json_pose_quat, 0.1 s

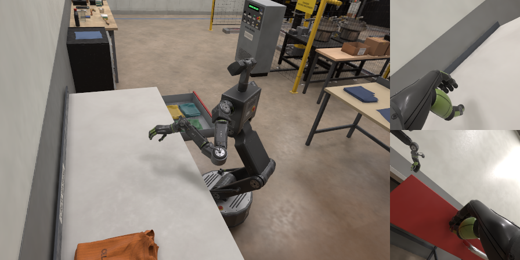R 297 -230 738, 57 68 -47, 29 36 88, 0, tips 15 42 124, 21 52 126, 4 50 125, -12 50 122, -27 53 109. L 324 517 961, 35 23 -91, -75 -51 -42, 43, tips 15 -18 124, 21 -76 125, 4 -76 125, -12 -76 121, -28 -79 109. Base. Camera -594 1521 2001, 43 -69 -58, -81 -58 8
{"right": {"position": [0.297, -0.230, 0.738], "rotation": [0.180, 0.290, 0.806, 0.484], "gripper": 0.000, "thumb": [0.015, 0.042, 0.124], "index": [0.021, 0.052, 0.126], "middle": [0.004, 0.050, 0.125], "ring": [-0.012, 0.050, 0.122], "little": [-0.027, 0.053, 0.109]}, "left": {"position": [0.324, 0.517, 0.961], "rotation": [0.189, -0.863, 0.456, -0.104], "gripper": 0.043, "thumb": [0.015, -0.018, 0.124], "index": [0.021, -0.076, 0.125], "middle": [0.004, -0.076, 0.125], "ring": [-0.012, -0.076, 0.121], "little": [-0.028, -0.079, 0.109]}, "base": [0.000, 0.000, 0.000]}

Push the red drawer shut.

{"right": {"position": [0.304, -0.219, 0.736], "rotation": [0.182, 0.289, 0.799, 0.495], "thumb": [0.015, 0.046, 0.123], "index": [0.021, 0.049, 0.125]}, "left": {"gripper": 0.044, "index": [0.021, -0.075, 0.125], "little": [-0.027, -0.078, 0.109]}}
